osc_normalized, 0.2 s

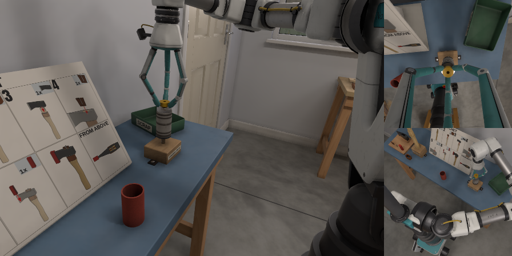R 483 -189 171, 0 0 -100, -68 -73 0, 25, tips 0 -19 199, 16 9 199, -16 9 199. Camera 246 391 392, 23 -87 -43, -95 -29 8

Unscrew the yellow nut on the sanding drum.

[-0.001, 0.001, -0.005, -0.001, 0.006, 0.658, 0.89, 0.000, 0.000, 0.000, 0.000, 0.000, 0.000, 0.000, 0.000, 0.000]
